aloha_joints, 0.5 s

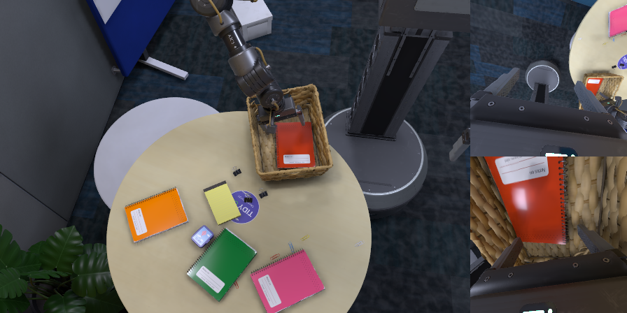R joints 41 74 -85 115 -50 -13 -75, 273 -394 783, -7 27 -96, 25 -93 -28, 109. L joints 130 -3 -130 94 -46 37 -173, 519 33 1134, 0 0 -100, 0 -100 0, 110. Torso joints 800. Camera 972 -365 1879, -45 -14 -88, -17 98 -6
[2.275, -0.045, -2.266, 1.644, -0.796, 0.654, -3.016, 1.00, 0.710, 1.288, -1.480, 2.014, -0.869, -0.225, -1.308, 0.99, 0.800]

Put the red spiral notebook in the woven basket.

[2.275, -0.044, -2.266, 1.646, -0.795, 0.653, -3.015, 1.00, 0.806, 1.386, -1.415, 2.148, -1.008, -0.162, -1.212, 0.99, 0.800]
